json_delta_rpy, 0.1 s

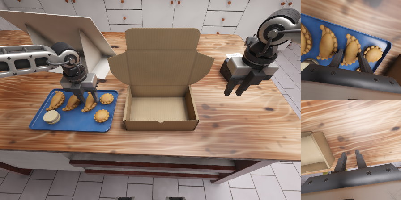R 425 -275 127, 0 0 -100, 0 -100 0, 28. L 474 249 25, 0 0 -100, 2 -100 0, 47. Base. Head 0 52. Camera 115 0 475, 62 0 -78, 0 -100 0

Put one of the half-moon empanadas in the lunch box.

{"left": {"grip": 0.40}}
